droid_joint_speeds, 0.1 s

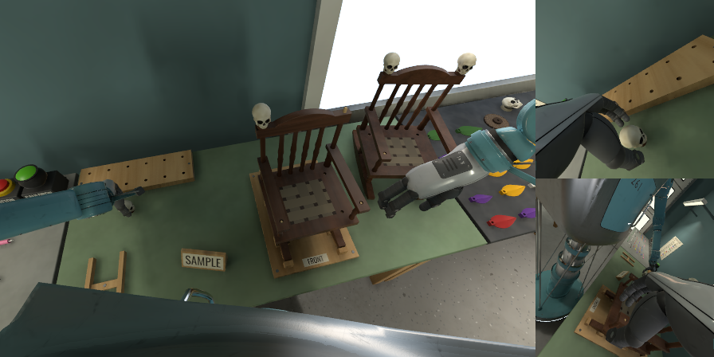R joints 38 58 -37 116 99 -84 -57, 343 -225 1043, 0 -1 -100, -20 98 -1, 53, tips 15 13 124, 24 80 126, 6 80 125. L joints 28 63 -69 90 13 -55 106, 394 471 800, 0 0 -100, -70 -72 0, 56, tips 15 -12 124, 24 -82 126, 7 -83 126. Torso joints 415. Base. Camera 106 8 1459, 55 6 -84, 12 -99 0

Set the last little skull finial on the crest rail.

[0.00, 0.00, 0.00, 0.00, 0.00, 0.00, 0.00, 0.45, 0.000, 0.000, 0.000, 0.000, 0.000, 0.000, 0.000, 0.000, 0.000, 0.00, 0.00, 0.00, 0.00, 0.00, 0.00, 0.00, 0.42, 0.000, 0.000, 0.000, 0.000, 0.000, 0.000, 0.000, 0.000, 0.000, 0.000, 0.000, 0.000, 0.00]
